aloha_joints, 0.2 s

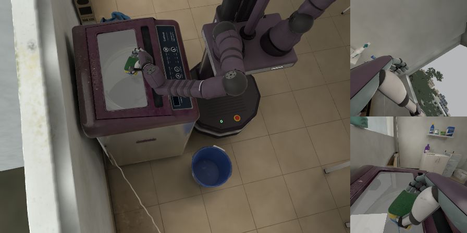R joints -1 62 -85 125 3 36 145, 37 -637 979, -31 -45 -84, -93 34 16, 71, tips 16 -1 140, 21 85 140, 4 86 140, -13 82 137, -28 82 121. L joints -19 -12 -7 94 65 44 14, 488 77 1555, 0 -99 10, -100 0 -1, 114, tips 15 24 137, 21 -109 141, 4 -109 141, -13 -110 136, -28 -111 118. Torso joints 579. Camera 830 -706 2386, -32 14 -94, 23 97 7
[-0.325, -0.208, -0.119, 1.647, 1.126, 0.772, 0.241, 1.00, 0.015, 0.024, 0.137, 0.021, -0.109, 0.141, 0.004, -0.109, 0.141, -0.013, -0.110, 0.136, -0.028, -0.111, 0.118, -0.021, 1.081, -1.490, 2.179, 0.044, 0.631, 2.525, 0.62, 0.016, -0.001, 0.140, 0.021, 0.085, 0.140, 0.004, 0.086, 0.140, -0.013, 0.082, 0.137, -0.028, 0.082, 0.121, 0.579]

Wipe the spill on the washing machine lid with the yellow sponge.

[-0.325, -0.208, -0.119, 1.645, 1.125, 0.772, 0.242, 1.00, 0.015, 0.024, 0.137, 0.021, -0.109, 0.141, 0.004, -0.109, 0.141, -0.013, -0.110, 0.136, -0.028, -0.111, 0.118, -0.076, 1.109, -1.458, 2.044, 0.055, 0.806, 2.587, 0.49, 0.015, 0.003, 0.140, 0.021, 0.082, 0.140, 0.004, 0.083, 0.140, -0.012, 0.081, 0.136, -0.028, 0.082, 0.121, 0.579]
